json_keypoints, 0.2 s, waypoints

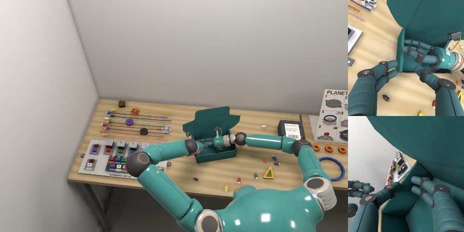R 566 79 68, 32 91 -26, 59 -40 -70, 22, tips 0 -20 145, 12 19 147, -12 19 147. L 497 105 126, 44 -32 -84, -9 -95 31, 35, tips 0 27 146, 12 -26 147, -12 -25 147. Base. Camera -320 407 1406, 63 -15 -76, -26 -96 -3
{"right": {"points": [528.5, -30.0, 99.6, 554.1, 88.0, 83.1, 578.9, 71.0, 53.7], "thumb": [0.0, -20.1, 145.3], "index": [11.5, 18.9, 146.8], "middle": [-11.5, 19.2, 146.7]}, "left": {"points": [444.2, 143.3, 227.0, 494.6, 79.1, 134.8, 499.2, 131.3, 117.5], "thumb": [0.0, 26.8, 145.8], "index": [11.5, -25.5, 146.9], "middle": [-11.5, -25.5, 146.8]}, "base": [0.0, 0.0, 0.000]}

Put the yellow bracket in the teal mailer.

{"right": {"points": [527.9, -34.1, 103.5, 557.9, 80.4, 79.5, 573.9, 69.0, 60.6], "thumb": [0.0, -5.6, 140.1], "index": [11.5, 18.3, 146.5], "middle": [-11.5, 18.9, 146.5]}, "left": {"points": [445.5, 143.3, 226.1, 496.1, 79.4, 133.8, 500.7, 131.4, 116.7], "thumb": [0.0, 26.9, 145.7], "index": [11.5, -25.7, 146.9], "middle": [-11.5, -25.8, 146.7]}, "base": [0.2, -0.1, 0.001]}
